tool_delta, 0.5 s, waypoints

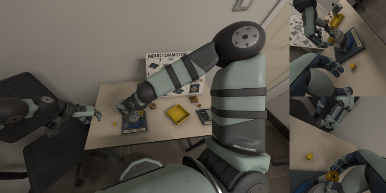R -105 456 253, 0 100 0, -81 0 58, 18, tips 12 23 104, 20 54 105, 5 54 106, -8 35 48. L -253 452 213, 1 100 -1, -89 0 -45, 31, tips 13 -17 104, 20 -61 106, 5 -61 105, -8 -33 55. Base. Head -16 51. Camera 561, 0 78 63, 100 0 0

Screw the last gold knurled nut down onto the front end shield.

R500501500499500616486t502511497i499494498m499493497r500500500 L500500499500500500499t500500500i500500500m500500500r500500500 B500500500
